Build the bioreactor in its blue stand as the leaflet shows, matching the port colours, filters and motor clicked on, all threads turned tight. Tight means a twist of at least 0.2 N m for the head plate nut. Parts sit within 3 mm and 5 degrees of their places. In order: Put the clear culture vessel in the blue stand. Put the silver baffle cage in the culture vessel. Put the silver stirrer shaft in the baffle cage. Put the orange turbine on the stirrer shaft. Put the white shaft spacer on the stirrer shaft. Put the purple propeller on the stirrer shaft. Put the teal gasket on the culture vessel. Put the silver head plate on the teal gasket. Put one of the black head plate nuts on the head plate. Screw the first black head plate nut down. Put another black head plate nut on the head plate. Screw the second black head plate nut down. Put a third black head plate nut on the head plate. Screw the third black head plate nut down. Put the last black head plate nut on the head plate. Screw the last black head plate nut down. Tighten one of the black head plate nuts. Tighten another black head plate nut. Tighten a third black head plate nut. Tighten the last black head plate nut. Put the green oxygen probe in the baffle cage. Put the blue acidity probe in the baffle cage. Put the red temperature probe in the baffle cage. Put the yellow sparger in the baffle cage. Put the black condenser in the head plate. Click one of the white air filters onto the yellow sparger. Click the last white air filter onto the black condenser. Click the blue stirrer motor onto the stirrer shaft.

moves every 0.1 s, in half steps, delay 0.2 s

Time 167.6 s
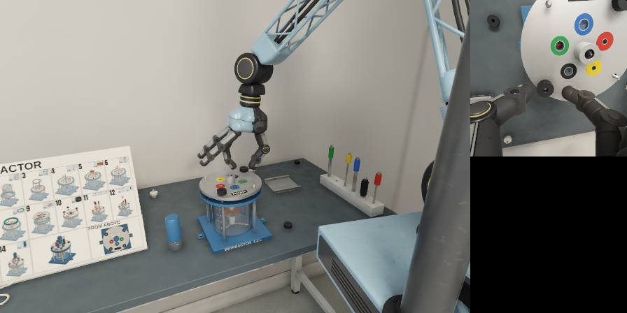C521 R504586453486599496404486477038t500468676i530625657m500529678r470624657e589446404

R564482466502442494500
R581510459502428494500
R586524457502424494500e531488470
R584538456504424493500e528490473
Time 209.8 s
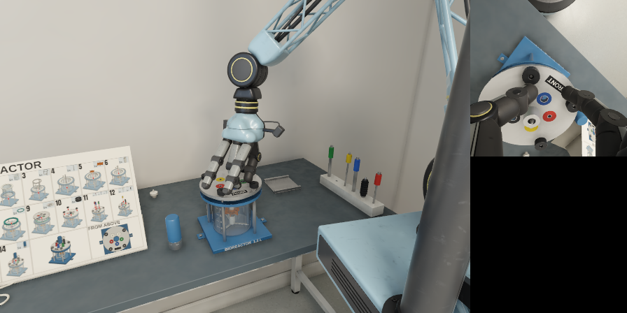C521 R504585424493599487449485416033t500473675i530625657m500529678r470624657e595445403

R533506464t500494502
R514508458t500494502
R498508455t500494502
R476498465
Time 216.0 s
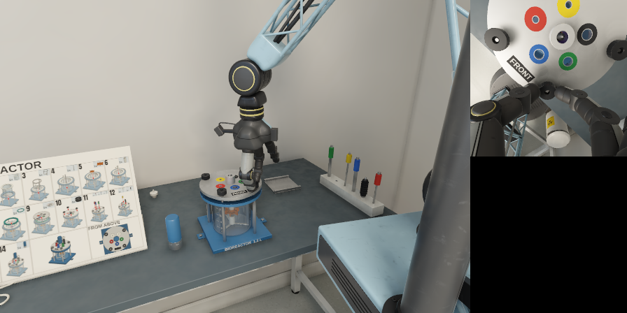C521 R511588426502600504537495593019t500476675i530622660m500518677r470622660e583440381

R500500500500538500500i500492506r500492506
R499500502500570500500i500492505r500492506
R499500502500588500500i500492505m500468484r500492505
R500500500500590500500i500492505r500492505e494502504
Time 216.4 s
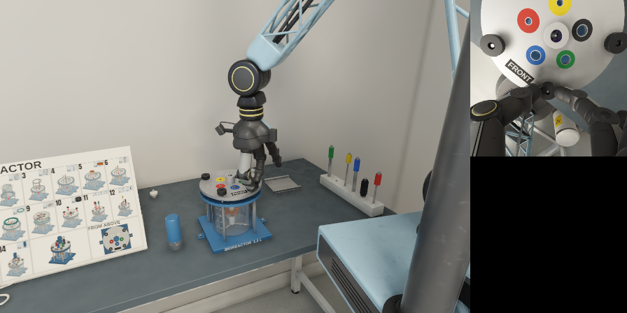C521 R511588426503600504552495585018t500478675i530612667m500518677r470613667e583440381

R500500500500592500500i500492505r500495503
R499500502500592500500i500492505r500494503
R500500500500592500500i500493504
R500500500500586500500
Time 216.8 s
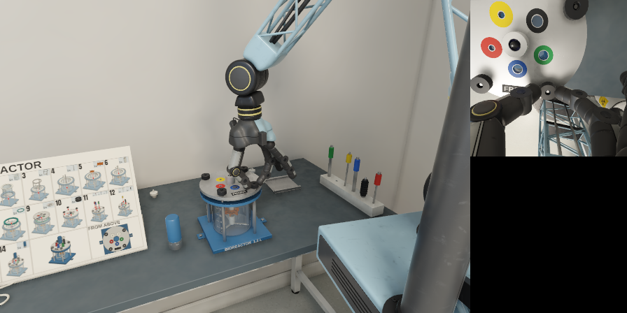C521 R511588426505600501593495537018t500478675i530603672m500519677r470605672e581440382

R499500502500558500500r500496502
Rr500496502
hold
hold
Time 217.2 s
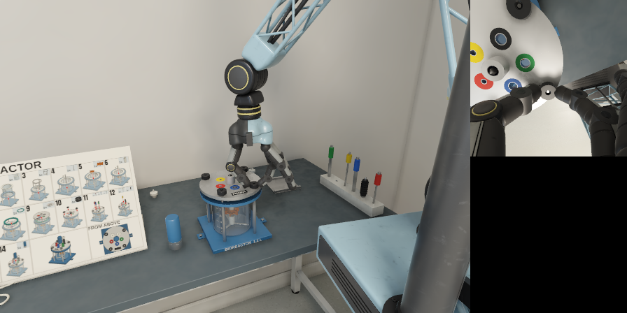C521 R511588426506600499599494489018t500478675i530598675m500519677r470599674e580440382

Rt500518493i500499500m500472487r500498501
Rt500508498m500488496r500499500
Rt500499500i500501500m500500501r500501500
Ri500501500m500501500
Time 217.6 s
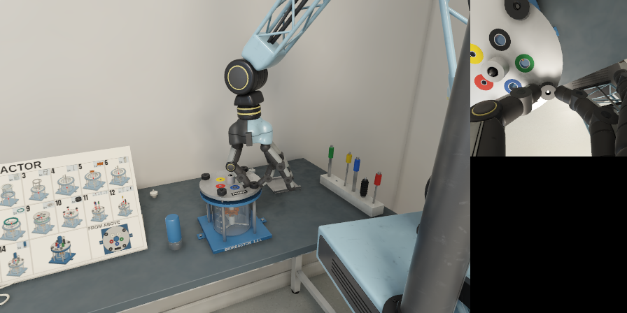C521 R511588426506600499599494488018t500478675i530597676m500519677r470596676e579440382

R500500500t500499500
Rt500499500m500500499
Rt500498499m500501499
Rt500494500i500506497m500505500r500506496
Rt500493500i500514491m500507500r500513492
Rt500496500i500520487r500515491
Ri500518487m500503500r500516489
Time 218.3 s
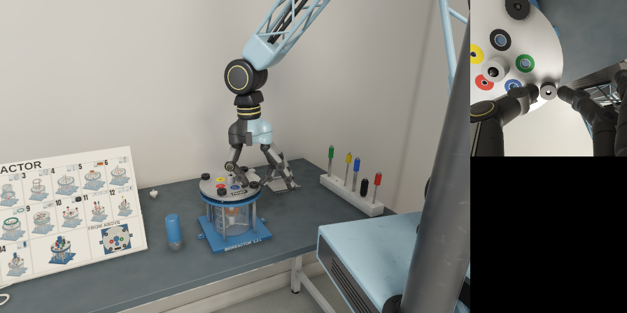C521 R511588426506600499599494488027t500473675i530600674m500524678r470600674e579440382

Rt500499500i500514490r500514489
Rt500500501i500508493r500511491
Ri500505496r500508494
hold
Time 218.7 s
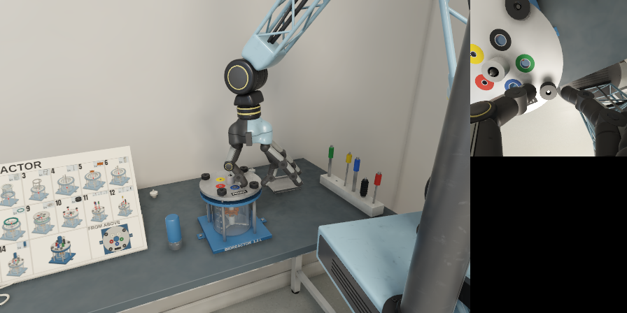C521 R511588426506600499599494488035t500470675i530621660m500528678r470619662e580440381

hold
hold
hold
R500496500500478500500t500498500
R500490500500454500500
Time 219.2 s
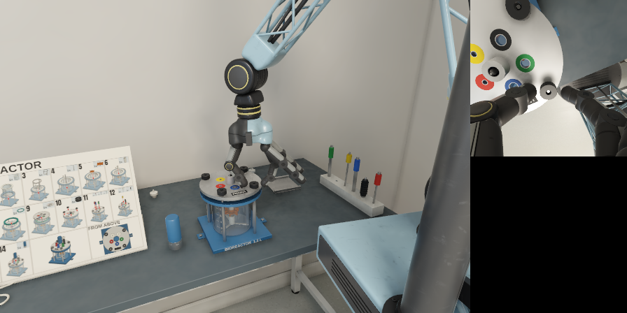C521 R511588426505600499599495489034t500470676i530624657m500528678r470624657e580440381

R500486500500432500500
R500486500500420500500
R500492500500414500500
R500498500500414500500
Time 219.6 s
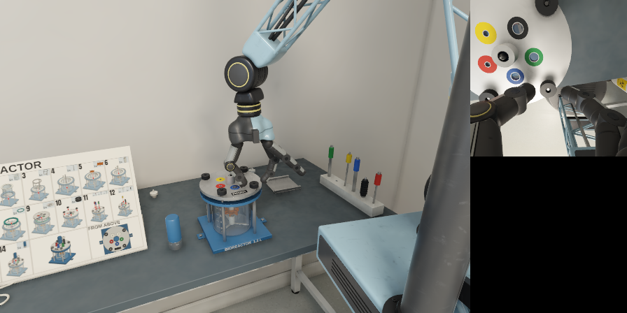C521 R511586426505600500597495524036t500469676i530624657m500528678r470624657e581440380

R500504500500414500500t500501500
R502508501500416500500
R503512499500428500500
R502514501500446500500
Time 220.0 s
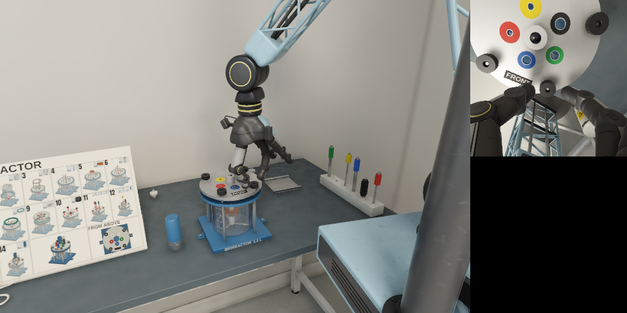C521 R511585426504600503565495576036t500469676i530624657m500528678r470624657e583439380

R500510500500470500500
hold
Ri500500499
R500502500500500500500
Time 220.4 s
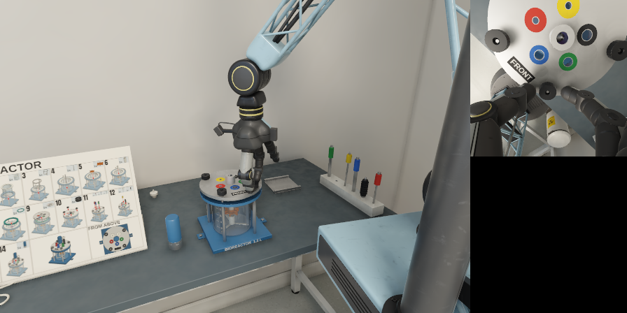C521 R511588426502600504537496593035t500470676i530624657m500528678r470624657e583440381

Rt500499500i500501499
hold
hold
hold
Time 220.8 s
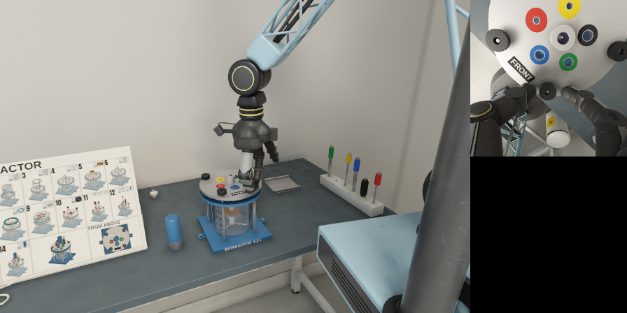C521 R511588426502600503537496593035t500470676i530625656m500528678r470624657e583440381

Rt500503500m500498500
Rt500504500m500496500
hold
Rt500504500m500496500
Rt500504500m500496500
Rt500504500m500496500
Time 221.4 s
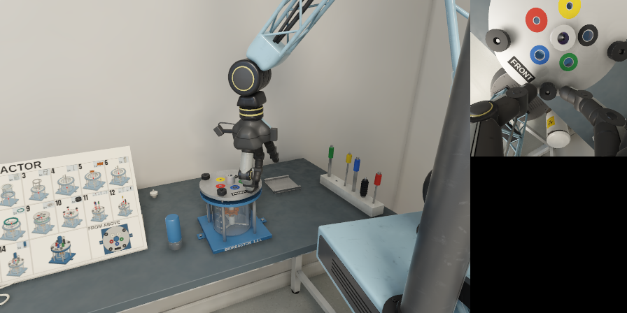C521 R511588426502600503537496593029t500473676i530625657m500525678r470624657e583440381

Rt500504500m500496500
Rt500499500m500496500
Rt500511496i500497503m500483493r500499501
Rt500525489i500494506m500464481r500495504
Rt500537481i500493506m500449466r500492507
Rt500534483i500492506m500453470r500492506
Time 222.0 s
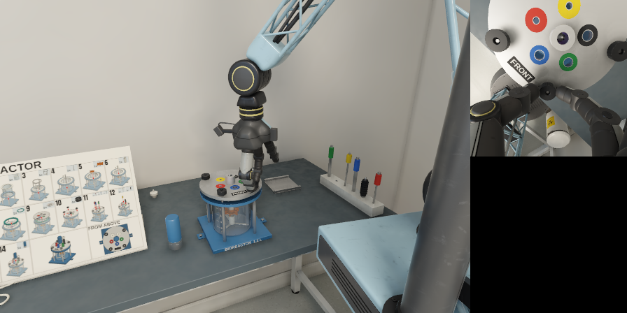C521 R511588426502600504537496593020t500476675i530624658m500519677r470624658e583440381

R502498501502516501500t500529487i500492506m500458477r500492506
R502498501502550501500t500529486i500492506m500456475r500492506
R503498499500578500500t500533483i500492505m500452470r500492505
R503498499500588500500t500534482i500492505m500451468r500492505
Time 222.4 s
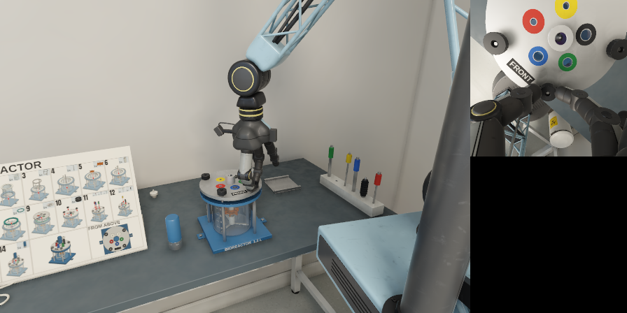C521 R511588426502600504544495590017t500478675i530614665m500519677r470614665e583440381

R502498501500590500500i500492505r500492505
R500500500500568500500i500492505r500492505
R500502500500534500500i500492504r500492504
R501510498498510499500t500528486m500457473r500496502
